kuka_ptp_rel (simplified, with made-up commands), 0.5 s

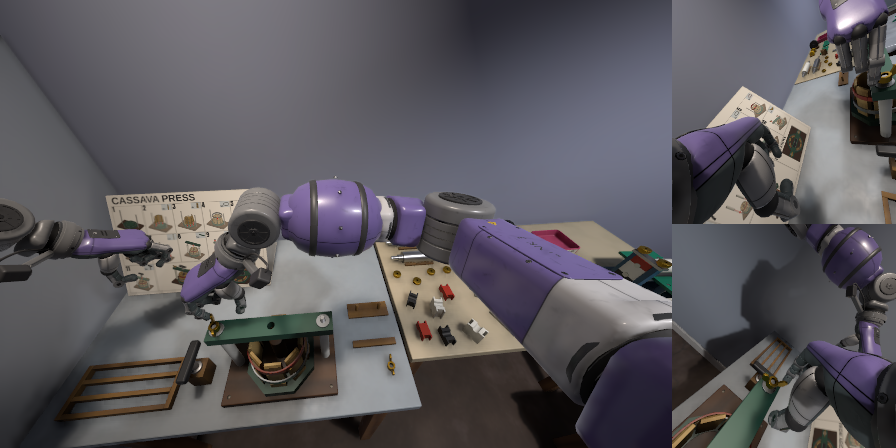R joints 90 19 -81 101 78 -59 -8, 403 115 210, 0 0 -100, 6 100 0, 26, tips 15 19 125, 14 77 125, 7 43 74, -10 40 66. L joints 94 57 -82 76 112 -58 -52, 551 280 202, 0 0 -100, -50 87 0, 21, tips 17 -22 106, 17 -72 108, 6 -44 74, -10 -40 66. Torso joints 486. Base. Camera 138 -25 606, 73 -22 -65, -29 -96 0

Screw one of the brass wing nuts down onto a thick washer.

R: PTP_REL {A1 -0.12, A2 0.98, A3 0.58, A4 -0.85, A5 3.32, A6 -0.50, A7 -5.61}
R: GRIP(24.1)
R: SET_index({index_x 0.1, index_y -1.3, index_z 0.4})
L: PTP_REL {A1 0.02, A2 0.01, A3 -0.02, A4 0.07, A5 -0.04, A6 0.02, A7 0.07}
L: GRIP(21.3)
